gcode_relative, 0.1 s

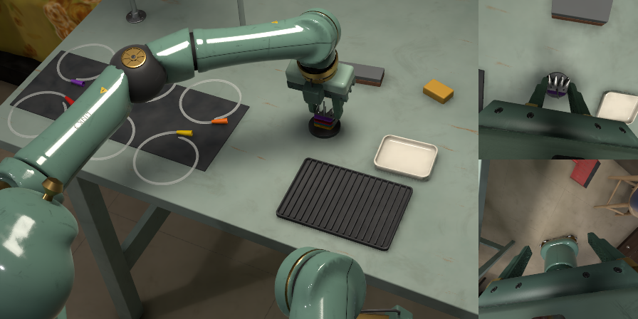R 535 -97 171, 0 0 -100, 0 -100 0, 110. L 721 470 42, 13 15 -98, 77 -64 1, 39. Camera 418 -507 1062, 9 66 -74, 97 -24 -10

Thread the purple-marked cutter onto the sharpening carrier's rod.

T2 G91 G1 X-0.3 Y0.2 Z-1.7 A0.0 B0.0 C0.0 S32.7
